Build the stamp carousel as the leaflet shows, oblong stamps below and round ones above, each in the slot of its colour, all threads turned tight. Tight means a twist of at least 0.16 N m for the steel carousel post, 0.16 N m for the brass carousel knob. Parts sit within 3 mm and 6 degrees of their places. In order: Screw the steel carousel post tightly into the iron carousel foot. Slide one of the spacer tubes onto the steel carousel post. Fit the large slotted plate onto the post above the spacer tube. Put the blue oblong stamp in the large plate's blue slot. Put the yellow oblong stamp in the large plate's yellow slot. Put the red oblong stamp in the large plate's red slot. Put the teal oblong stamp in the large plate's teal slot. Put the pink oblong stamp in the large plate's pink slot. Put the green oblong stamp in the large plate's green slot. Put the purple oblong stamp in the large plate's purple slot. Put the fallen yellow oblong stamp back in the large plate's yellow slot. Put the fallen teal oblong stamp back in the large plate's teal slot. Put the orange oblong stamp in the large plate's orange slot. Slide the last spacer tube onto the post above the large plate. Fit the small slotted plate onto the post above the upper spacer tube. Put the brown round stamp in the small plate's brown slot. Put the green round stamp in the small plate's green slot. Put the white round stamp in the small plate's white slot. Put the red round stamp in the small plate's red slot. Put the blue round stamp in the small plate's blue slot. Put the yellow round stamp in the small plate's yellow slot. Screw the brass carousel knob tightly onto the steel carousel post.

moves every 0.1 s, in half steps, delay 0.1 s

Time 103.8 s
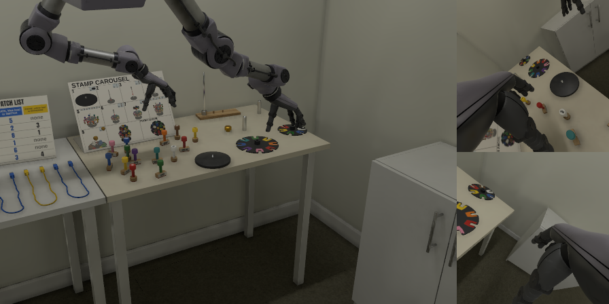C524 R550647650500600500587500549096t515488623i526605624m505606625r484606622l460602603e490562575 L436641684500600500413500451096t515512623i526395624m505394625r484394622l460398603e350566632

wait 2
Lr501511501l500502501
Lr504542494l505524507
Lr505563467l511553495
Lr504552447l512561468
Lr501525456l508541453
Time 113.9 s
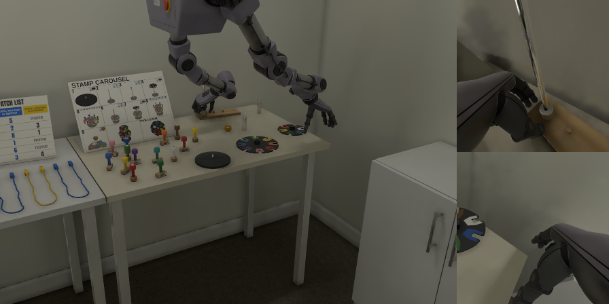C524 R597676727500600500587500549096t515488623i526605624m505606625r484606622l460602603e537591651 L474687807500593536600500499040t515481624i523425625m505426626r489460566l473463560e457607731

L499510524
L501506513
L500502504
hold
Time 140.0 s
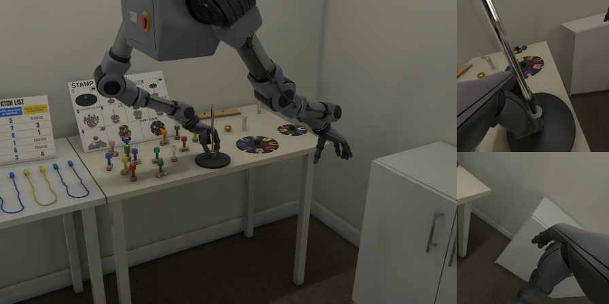C524 R594676645500600500587500549096t515488623i526605624m505606625r484606622l460602603e534591569 L487687683525594475428500431021t516473624i522437626m505438625r488457555l472460551e405601631

L503500501498558501500
L503502501498572501500
L506502501498594501500
L506500498498608501500
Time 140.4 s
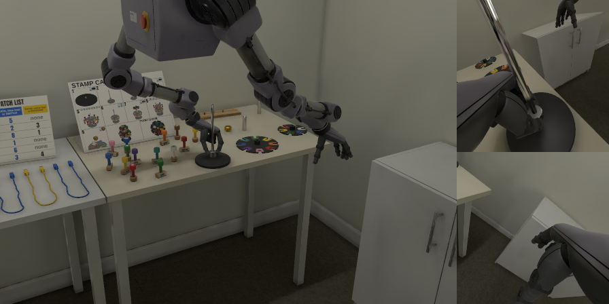C524 R593676645500600500587500549096t515488623i526605624m505606625r484606622l460602603e534591569 L487687683512594467407500464021t516473624i522437626m505438625r488457555l472460551e407599647

L506500498500610500500
L505500497498612501500
L505500497498612501500t499487497m500503499
L504500495499612503500
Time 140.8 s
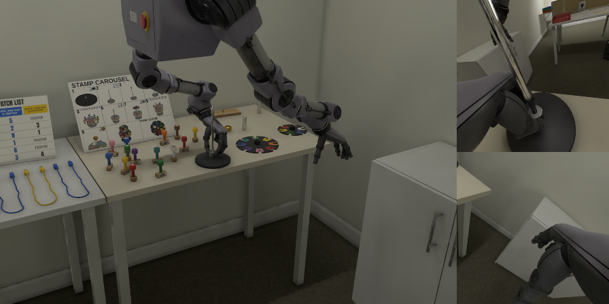C524 R593676645500600500587500549096t515488623i526605624m505606625r484606622l460602603e534591569 L488687683483594470414500551021t516473624i522437626m505438625r488457555l472460551e430602659

L504500495500610504500
L504498495500596504500
L504498495499574503500t501489497i499508498
L502498496499546503500t500495499i500504499m500502499
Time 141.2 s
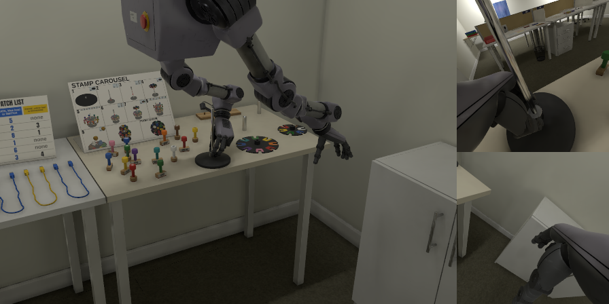C524 R594676645500600500587500549096t515488623i526605624m505606625r484606622l460602603e534591569 L488687683467594489470500595021t515472624i522437626m505437625r488457555l472460551e457602658

L502498499500518504500t501500500i500499500m500499500
Lt500501500
L502500499501502502500i500499500m500499500
Lt499501500m500499500
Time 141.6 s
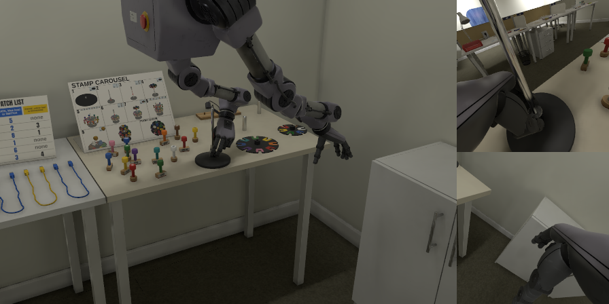C524 R593676645500600500587500549096t515488623i526605624m505606625r484606622l460602603e534591569 L488687683465593494484500599024t515474625i522435626m505436625r488457555l472460551e464602657

Lt500501500i500498500m500498500
L500500500t500505499i501494499m500494500r500501502l500501501
Lt500505499i501494499r500501505l500501504
Lt500503500r500502508l501503506
